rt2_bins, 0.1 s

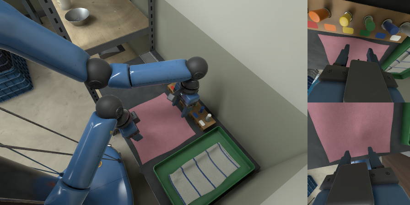R 367 17 53, 24 1 -97, 13 -99 2, 55. L 577 45 50, -16 -5 -99, 14 -99 2, 56. Base. Camera 340 -272 695, 19 51 -84, 93 -37 -1

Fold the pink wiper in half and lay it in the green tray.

0 128 129 128 128 128 128 105 128 128 128 128 128 128 104 128 128 128
